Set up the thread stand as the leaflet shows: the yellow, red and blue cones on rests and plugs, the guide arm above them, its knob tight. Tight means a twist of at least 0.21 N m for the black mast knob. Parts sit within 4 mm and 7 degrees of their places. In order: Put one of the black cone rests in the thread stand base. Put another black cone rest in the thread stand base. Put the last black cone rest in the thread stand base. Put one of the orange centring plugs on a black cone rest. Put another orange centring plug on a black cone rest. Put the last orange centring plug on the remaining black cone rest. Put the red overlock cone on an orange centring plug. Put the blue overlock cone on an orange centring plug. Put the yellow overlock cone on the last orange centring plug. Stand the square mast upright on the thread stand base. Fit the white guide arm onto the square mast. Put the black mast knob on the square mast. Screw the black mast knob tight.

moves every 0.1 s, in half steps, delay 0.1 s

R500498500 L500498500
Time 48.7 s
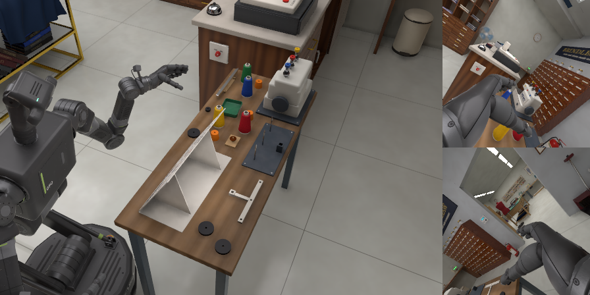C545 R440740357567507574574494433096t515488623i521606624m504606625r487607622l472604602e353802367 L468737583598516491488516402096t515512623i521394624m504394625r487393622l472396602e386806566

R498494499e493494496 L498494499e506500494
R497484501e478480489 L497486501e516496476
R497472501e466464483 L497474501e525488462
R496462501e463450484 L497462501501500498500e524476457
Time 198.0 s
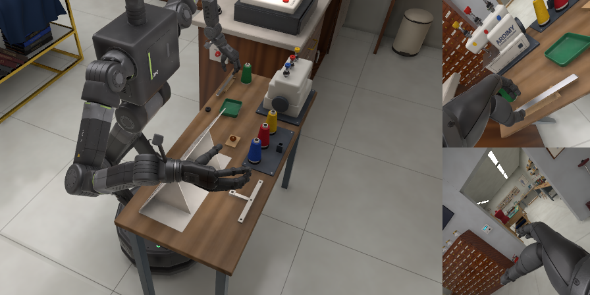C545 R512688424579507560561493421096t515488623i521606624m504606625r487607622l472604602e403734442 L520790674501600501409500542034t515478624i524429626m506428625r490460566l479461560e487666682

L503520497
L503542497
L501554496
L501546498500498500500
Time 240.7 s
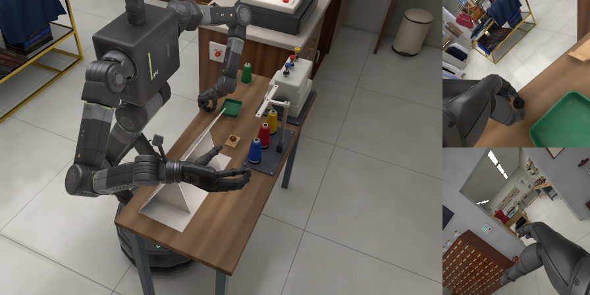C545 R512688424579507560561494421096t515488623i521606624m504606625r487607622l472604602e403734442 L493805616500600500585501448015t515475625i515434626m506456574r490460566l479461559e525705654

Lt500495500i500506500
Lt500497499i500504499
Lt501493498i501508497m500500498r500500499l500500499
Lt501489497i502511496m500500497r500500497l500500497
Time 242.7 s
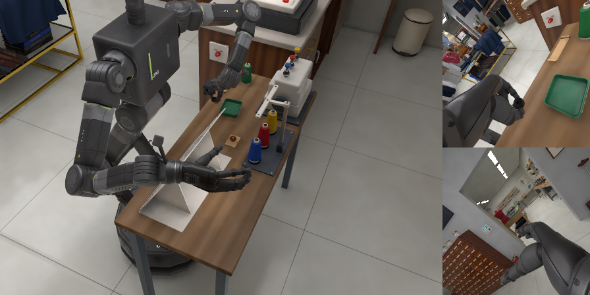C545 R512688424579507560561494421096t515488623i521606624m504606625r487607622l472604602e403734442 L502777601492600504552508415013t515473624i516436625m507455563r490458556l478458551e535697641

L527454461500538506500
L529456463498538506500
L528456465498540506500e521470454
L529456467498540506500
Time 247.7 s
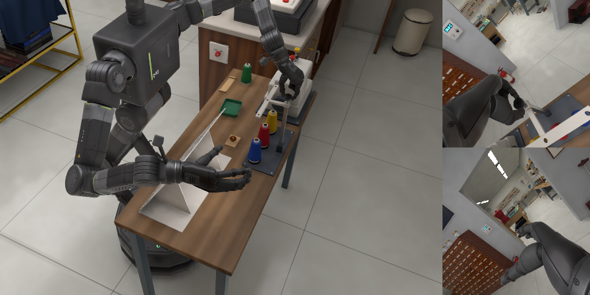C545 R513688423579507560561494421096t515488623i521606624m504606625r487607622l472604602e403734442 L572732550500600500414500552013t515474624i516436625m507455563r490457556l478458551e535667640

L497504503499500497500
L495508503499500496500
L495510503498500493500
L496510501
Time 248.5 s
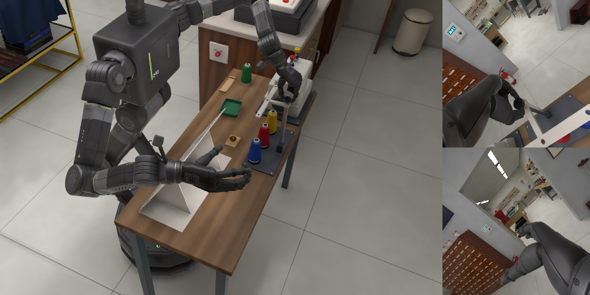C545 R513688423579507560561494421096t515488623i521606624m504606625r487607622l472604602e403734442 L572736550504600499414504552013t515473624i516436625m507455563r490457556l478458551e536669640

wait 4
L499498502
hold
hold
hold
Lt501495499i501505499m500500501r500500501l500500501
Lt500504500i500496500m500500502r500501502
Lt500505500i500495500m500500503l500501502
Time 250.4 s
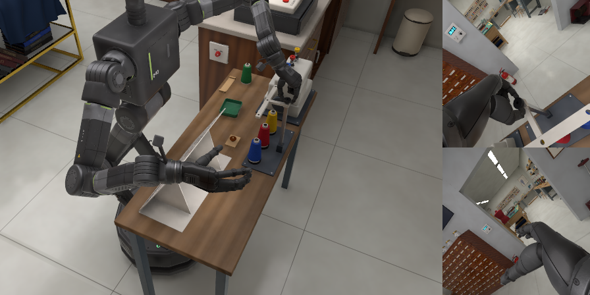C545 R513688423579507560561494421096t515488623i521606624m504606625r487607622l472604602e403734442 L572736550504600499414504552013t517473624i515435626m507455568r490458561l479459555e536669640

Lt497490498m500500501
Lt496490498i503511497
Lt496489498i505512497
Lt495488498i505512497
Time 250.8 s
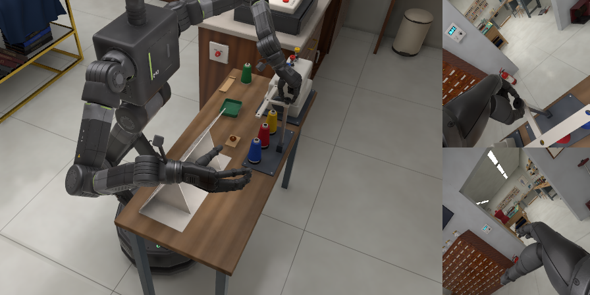C545 R513688423579507560561494421096t515488623i521606624m504606625r487607622l472604602e403734442 L572736550504600499414504552013t514473625i517436626m507455569r490458562l478459556e536669640

Lt496487498i505513497
Lt496486498i503514496
Lt498486498i502514496
Lt500486498
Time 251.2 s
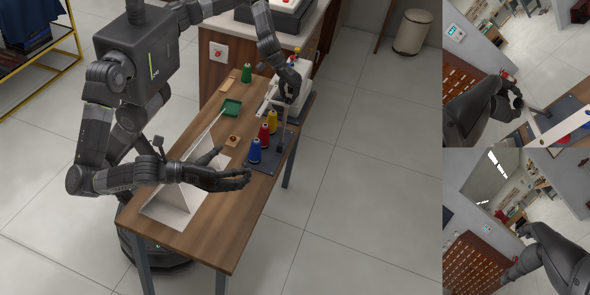C545 R513688423579507560561494421096t515488623i521606624m504606625r487607622l472604602e403734442 L572736550504600499414504552007t504469625i527440626m507455569r490458562l478459556e536669640

Lt497497500i503503500
Lt496501500i504500500
Lt496502500i504498500r500500501
Lt500505500i499496500
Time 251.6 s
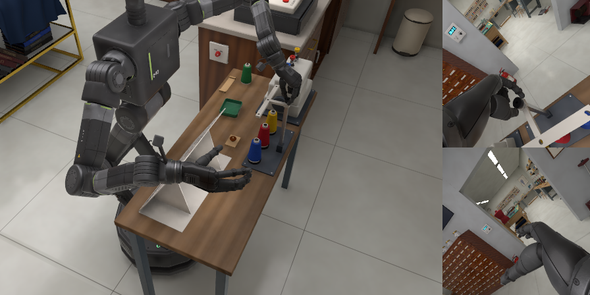C545 R513688423579507560561494421096t515488623i521606624m504606625r487607622l472604602e403734442 L572736550504600499414504552005t499468624i531441626m507455569r490458562l478459556e536669640

Lt508508500i493492500
Lt515508500i486492500
Lt516506500i485495500
Lt511500499i491501499
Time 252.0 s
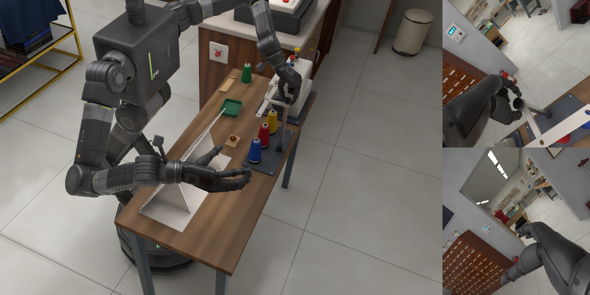C545 R513688423579507560561494421096t515488623i521606624m504606625r487607622l472604602e403734442 L572736550504600499414504552017t509476625i521432626m507455569r490458562l478459556e536669640

Lt505493499i497507499
Lt502488498i501512498
Lt498489498i501512498
hold
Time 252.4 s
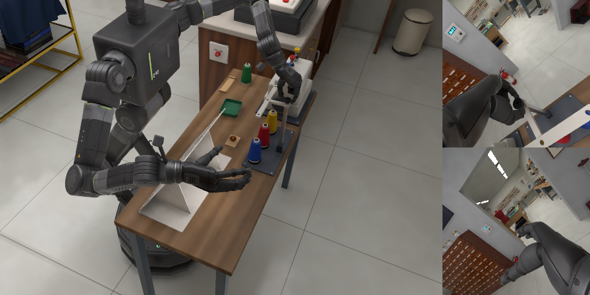C545 R513688423579507560561494421096t515488623i521606624m504606625r487607622l472604602e403734442 L572736550504600499414504552013t517473624i515435626m507455569r490458562l478459556e536669640

Lt497490498i503511497
Lt496489498i504512497
Lt495488498i505512497
Lt495487498i505513497
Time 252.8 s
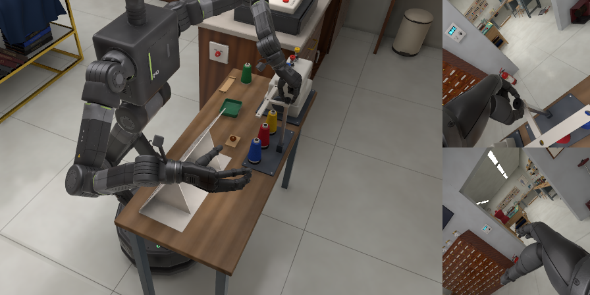C545 R513688423579507560561494421096t515488623i521606624m504606625r487607622l472604602e403734442 L572736550504600499414504552012t511473624i519436626m507455569r490458562l478459556e536669640

Lt496486498i504513496
Lt498486498i503514496
Lt500486499
Lt497497500i504504500
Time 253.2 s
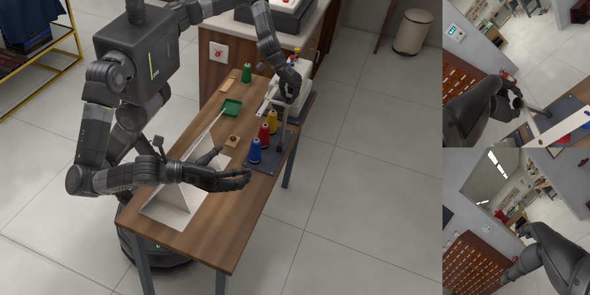C545 R513688423579507560561494421096t515488623i521606624m504606625r487607622l472604602e403734442 L572736550504600499414504551006t503468624i528441625m507455569r490458562l478459556e536669640

Lt497499500i504501500
Lt496502500i505499500
L499500502t498503500i501497500
Lt504507500i495493500
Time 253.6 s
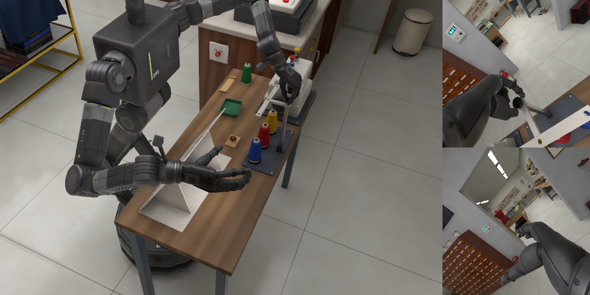C545 R513688423579507560561494421096t515488623i521606624m504606625r487607622l472604602e403734442 L572736550504600499414504552007t498469625i532440626m507455569r490458562l478459556e536670640

Lt513508500i488492500
Lt517507500i484493500
Lt513503500i488498500
Lt507496499i495505499
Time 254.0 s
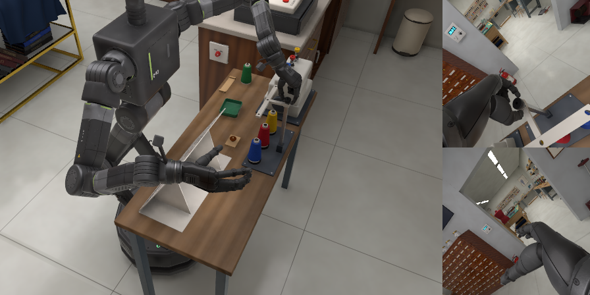C545 R513688423579507560561494421096t515488623i521606624m504606625r487607622l472604602e403734442 L572737550504600499414504552018t513477625i518432626m507455569r490458562l478459556e536670640

Lt502490498i500511498
Lt501487498i502513498
Lt498490498
Lt497490498i502511497
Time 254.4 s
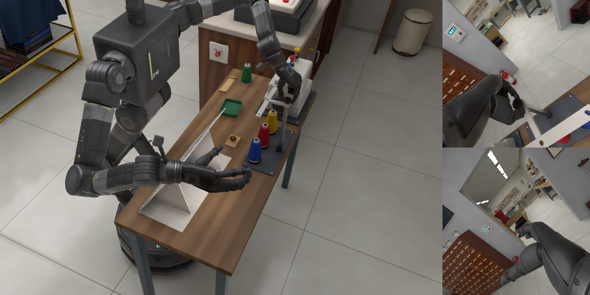C545 R513688423579507560561494421096t515488623i521606624m504606625r487607622l472604602e403734442 L572737550504600499414504552013t517473624i516436626m507455569r490458562l478459556e536670640

Lt496490498i503511497
Lt495489498i504511497
Lt495487498i505512497
Lt496486498i505513497
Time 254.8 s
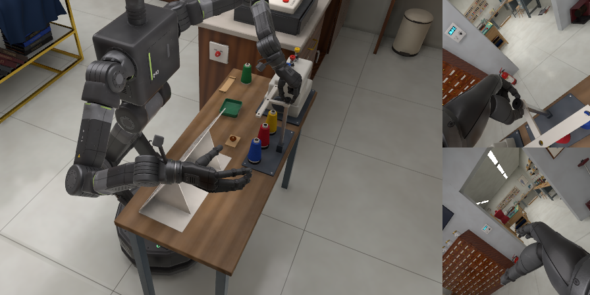C545 R513688423579507560561494421096t515488623i521606624m504606625r487607622l472604602e403734442 L572736550504600499414504552012t512473625i519436626m507455569r490458562l478459556e536670640

Lt497486498
Lt498486498i501513496
hold
Lt496499500i504502500
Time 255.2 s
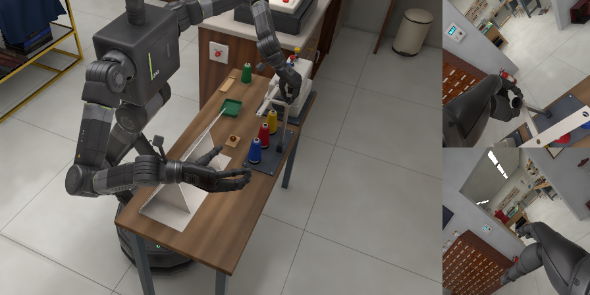C545 R513688423579507560561494421096t515488623i521606624m504606625r487607622l472604602e403734442 L572736550504600499414504552004t503467624i528442625m507455569r490458562l478459556e536670640

Lt495502500i505498500
Lt496503500i504497500
Lt501506500i499494500
Lt510508500i491492500
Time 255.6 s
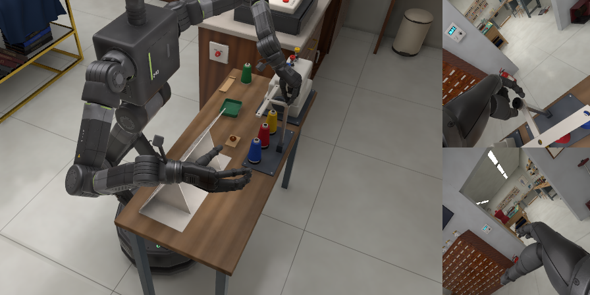C545 R513688423579507560561494421096t515488623i521606624m504606625r487607622l472604602e403734442 L572737550504600499414504552008t499470624i532439625m507455569r490458562l478459556e536670640

Lt516508500i485492500
Lt515506500i486495500
Lt509499499i492502499
Lt504492499i498509499
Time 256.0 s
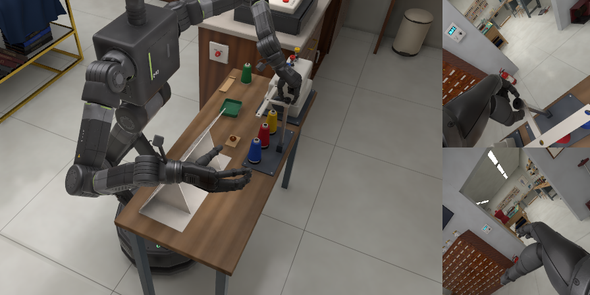C545 R513688423579507560561494421096t515488623i521606624m504606625r487607622l472604602e403734442 L572737550504600499414504552019t515477625i516431626m507455569r490458562l478459556e536670640

Lt501487498i501513498
Lt498489498i502512498
hold
Lt497490498i503511497
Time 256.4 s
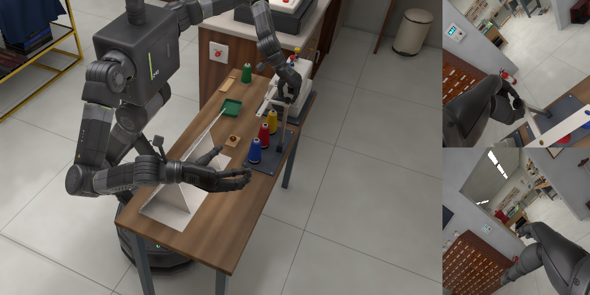C545 R513688423579507560561494421096t515488623i521606624m504606625r487607622l472604602e403734442 L572736550504600499414504552013t516473624i516436626m507455569r490458562l478459556e536670640

Lt496489498i504511497
Lt495488498i505512497
Lt495487498i504512497
Lt497486498i504513497
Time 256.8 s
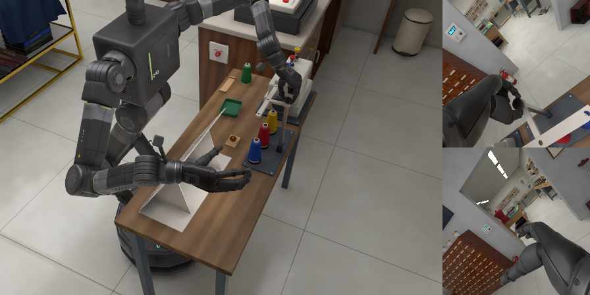C545 R513688423579507560561494421096t515488623i521606624m504606625r487607622l472604602e403734442 L572736550504600499414504551011t508472625i522438626m507455569r490458562l478459556e536670640

Lt498486499i502513497
Lt500486499i501513497
Lt496497500i503503500
Lt496501500i504499500
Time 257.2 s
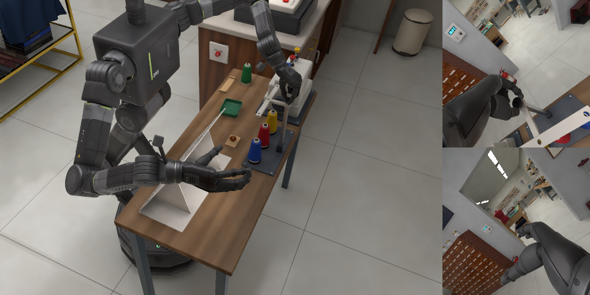C545 R513688423579507560561494421096t515488623i521606624m504606625r487607622l472604602e403734442 L572736550504600499414504552003t501467625i529442626m507455569r490458562l478459556e536669640

Lt496503500i504498500
Lt500505500i501495500
Lt506507500i494493500
Lt514508500i487492500
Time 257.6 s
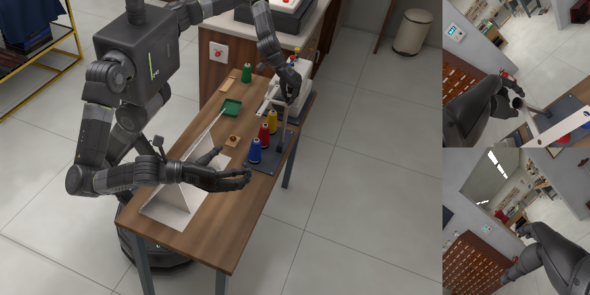C545 R513688423579507560561494421096t515488623i521606624m504606625r487607622l472604602e403734442 L572737550504600499414504552011t501472625i530437626m507455569r490458562l478459556e536670640

Lt516506500i484494500
Lt512502499i489499499
Lt506495499i496506499
Lt502489498i501511498
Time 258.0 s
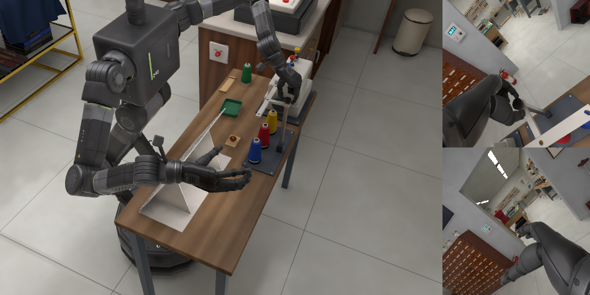C545 R513688423579507560561494421096t515488623i521606624m504606625r487607622l472604602e403734442 L572737550504600499414504552016t516476624i515434625m507455569r490458562l478459556e536670640

Lt501488498i502513498
Lt498490498
Lt497490498i502511497
Lt496489498i504511497
Lt495488498i505511497
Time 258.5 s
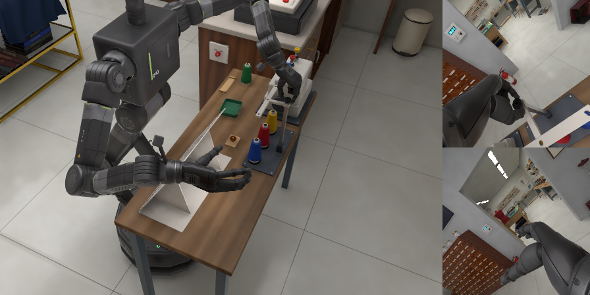C545 R513688423579507560561494421096t515488623i521606624m504606625r487607622l472604602e403734442 L572736550504600499414504552013t515473625i516436626m507455569r490458562l478459556e536670640

Lt495487498i505512497
Lt496486498i504513497
Lt497486498i503513496
Lt499486498i501513496
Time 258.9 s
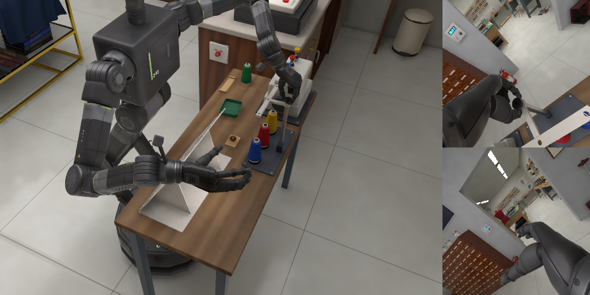C545 R513688423579507560561494421096t515488623i521606624m504606625r487607622l472604602e403734442 L572736550504600499414504552008t506470625i525439626m507455569r490458562l478459556e536670640

hold
Lt496500500i503501500
Lt495503500i505498500
Lt497504500i504496500
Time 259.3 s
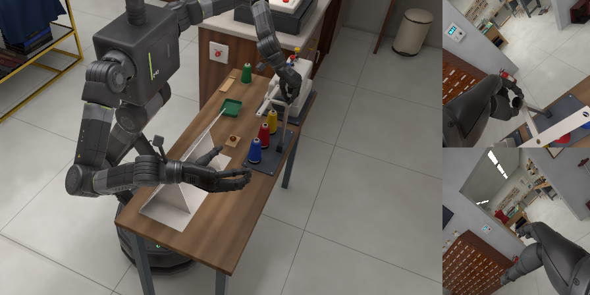C545 R513688423579507560561494421096t515488623i521606624m504606625r487607622l472604602e403734442 L572737550504600499414504552004t500467624i530442625m507455569r490458562l478459556e536670640

Lt503507500i497493500
Lt511508500i489492500
Lt516507500i484493500
Lt514503500i487497500
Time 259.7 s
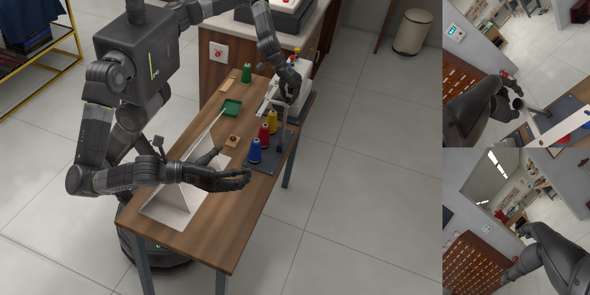C545 R513688423579507560561494421096t515488623i521606624m504606625r487607622l472604602e403734442 L572737550504600499414504552015t506475625i524434625m507455569r490458562l478459556e536670640

Lt509498500i494503500
Lt503491499i499510499
Lt501488498i501513498
Lt498489498i502512498
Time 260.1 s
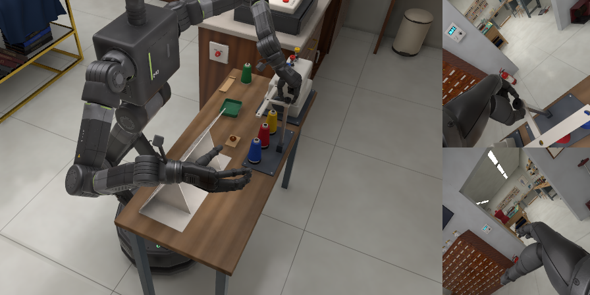C545 R513688423579507560561494421096t515488623i521606624m504606625r487607622l472604602e403734442 L572736550504600499414504552014t517474624i515435626m507455569r490458562l478459556e536670640

Lt497490498i502511497
Lt496490498i503511497
Lt496489498i504511497
Lt495487498i505511497
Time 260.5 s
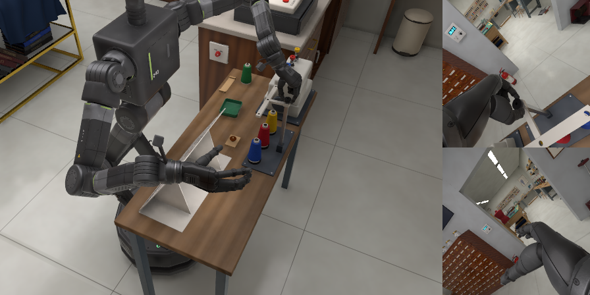C545 R513688423579507560561494421096t515488623i521606624m504606625r487607622l472604602e403734442 L572736550504600499414504552013t513474625i517437626m507455569r490458562l478459556e536670640

Lt496486498i505512497
Lt497486498i504513497
Lt499486498i503513496
Lt500487498i500513496
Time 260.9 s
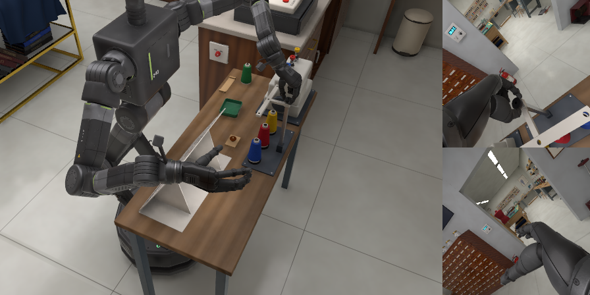C545 R513688423579507560561494421096t515488623i521606624m504606625r487607622l472604602e403734442 L572736550504600499414504552007t505469625i526440626m507455569r490458562l478459556e536670640

Lt496498500i503502500
Lt495502500i504499500
Lt496503500i504497500
L499500502t501505500i500495500
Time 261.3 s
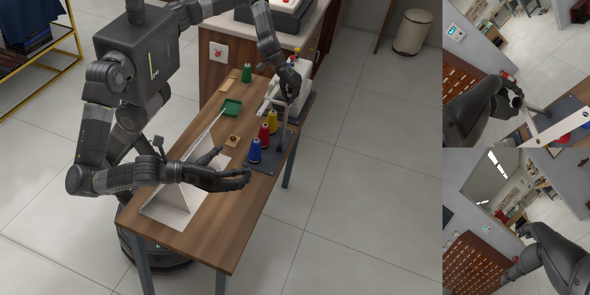C545 R513688423579507560561494421096t515488623i521606624m504606625r487607622l472604602e403734442 L572736550504600499414504552004t499468624i531442625m507455569r490458562l478459556e536670640

Lt508508500i492492500
Lt515509500i486492500
Lt516506500i485494500
Lt511500500i491500500
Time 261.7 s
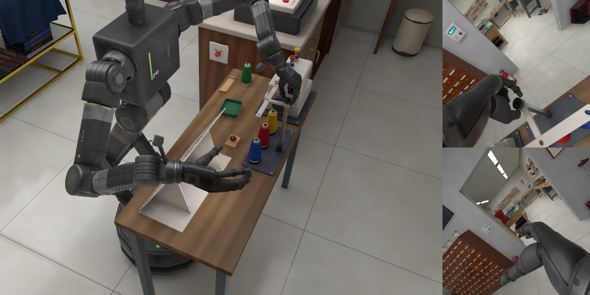C545 R513688423579507560561494421096t515488623i521606624m504606625r487607622l472604602e403734442 L572737550504600499414504552017t510476625i521433626m507455569r490458562l478459556e536670640

Lt505493499i497507499
Lt501488498i500513498
Lt498489498i502513498
Lt497490498
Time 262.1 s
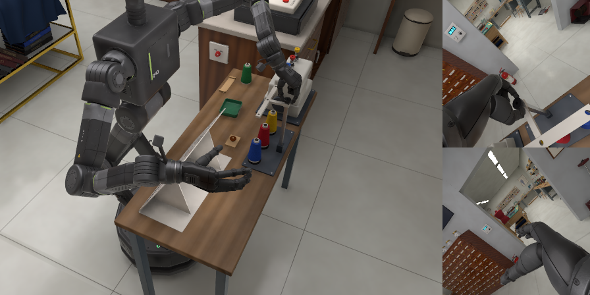C545 R513688423579507560561494421096t515488623i521606624m504606625r487607622l472604602e403734442 L572737550504600499414504552013t517473624i515435626m507455569r490458562l478459556e536670640

Lt497490498i503511497
Lt496489498i503511497
Lt496488498i505511497
Lt495486498i505512497
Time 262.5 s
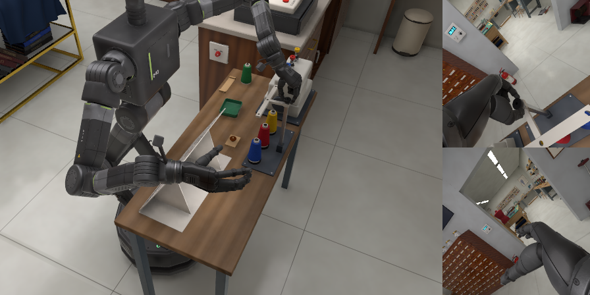C545 R513688423579507560561494421096t515488623i521606624m504606625r487607622l472604602e403734442 L572737550504600499414504552013t514474625i517437626m507455569r490458562l478459556e536670640

Lt496486498i504513496
Lt498486498i503513496
Lt500486498i501513496
Lt496497500i503503500
